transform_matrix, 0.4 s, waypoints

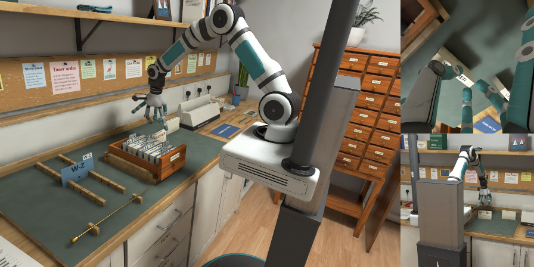R 667 -73 958, 11 -9 -99, -5 -100 8, 34, tips 0 -25 147, 111 -36 131, 14 20 147, -15 20 147, -110 -35 132. Base. Camera -107 855 1410, 44 -81 -39, -85 -51 10
matrix: 0.993 -0.049 0.106 0.667 -0.040 -0.995 -0.089 -0.073 0.110 0.084 -0.990 0.958; gripper: 0.034; thumb: 0.000 -0.025 0.147; index: 0.111 -0.036 0.131; middle: 0.014 0.020 0.147; ring: -0.015 0.020 0.147; little: -0.110 -0.035 0.132
base: 0.000 0.000 0.000

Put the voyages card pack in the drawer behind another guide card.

matrix: 0.811 -0.583 0.040 0.680 -0.576 -0.809 -0.116 -0.142 0.100 0.071 -0.992 0.949; gripper: 0.033; index: 0.113 -0.037 0.130; little: -0.114 -0.036 0.128
